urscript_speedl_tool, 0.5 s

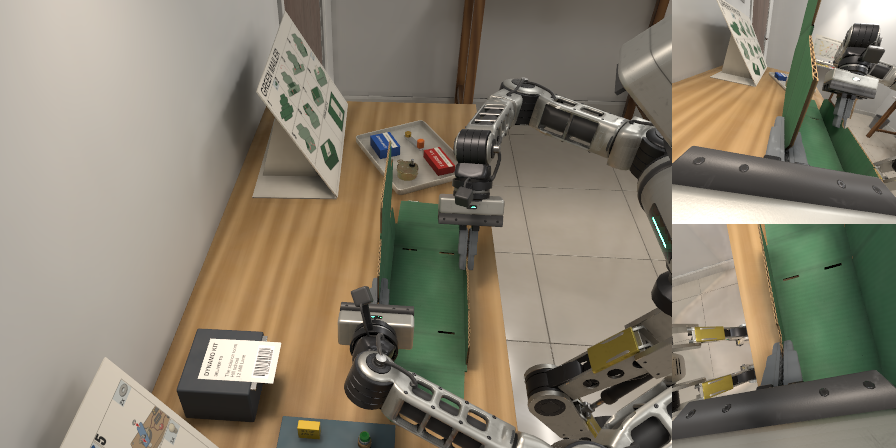R 211 771 800, -6 88 -47, -99 1 13, 3. L 47 722 696, 11 16 98, 99 0 -12, 2. Base. Camera 1688, -2 64 77, 100 3 0

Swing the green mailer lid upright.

speedl(in_tool([0.000, 0.000, 0.000, 0.01, 0.00, -0.01]), a=5) # right
rq_move(186) # right
speedl(in_tool([0.000, 0.000, 0.000, 0.00, 0.00, 0.00]), a=5) # left
rq_move(255) # left
set_base([0.000, 0.000, 0.000])
